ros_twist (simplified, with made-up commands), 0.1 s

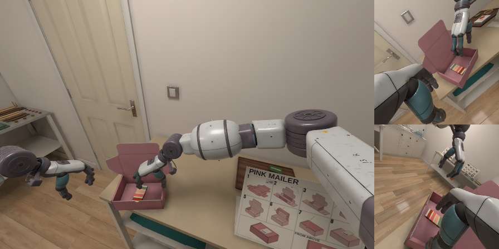R 628 93 932, 1 1 -100, 14 99 1, 88, tips 21 3 154, 30 112 155, 6 111 155. L 609 385 986, -8 4 -100, -82 57 9, 62, tips 21 -17 154, 30 -99 155, 6 -99 155. Base. Camera 153 -12 1543, 85 -11 -52, -13 -99 0

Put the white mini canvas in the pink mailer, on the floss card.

right_twist: {linear: {x: -0.055, y: -0.225, z: 0.008}, angular: {x: 0.02, y: 0.01, z: 0.46}}
right_gripper: {position: 0.107}
right_thumb: {thumb_x: 0.000, thumb_y: -0.036, thumb_z: 0.000}
right_index: {index_x: 0.000, index_y: 0.037, index_z: 0.000}
right_middle: {middle_x: 0.000, middle_y: 0.035, middle_z: 0.000}
left_twist: {linear: {x: 0.000, y: 0.000, z: 0.000}, angular: {x: 0.00, y: 0.00, z: 0.00}}
left_gripper: {position: 0.063}
left_thumb: {thumb_x: 0.000, thumb_y: 0.000, thumb_z: 0.000}
left_index: {index_x: 0.000, index_y: 0.000, index_z: 0.000}
left_middle: {middle_x: 0.000, middle_y: 0.000, middle_z: 0.000}
cmd_vel: {linear: {x: 0.000, y: 0.000}, angular: {z: 0.00}}
